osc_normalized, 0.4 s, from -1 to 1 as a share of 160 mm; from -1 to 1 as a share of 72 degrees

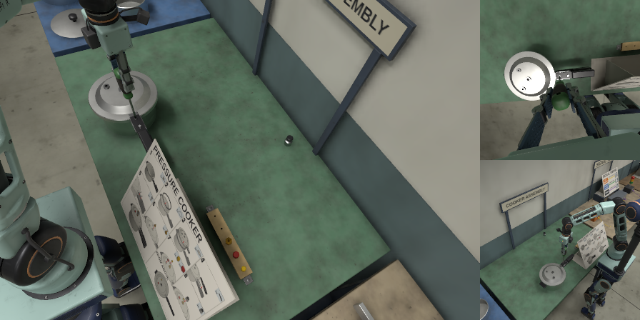R 318 348 1165, 0 -1 -100, 17 -99 1, 30. Base. Camera 246 -271 1767, 32 39 -86, 86 -49 10

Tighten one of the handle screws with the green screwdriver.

[-0.005, -0.006, 0.002, -0.002, -0.002, -0.570, 0.70, 0.000, 0.000, 0.000]
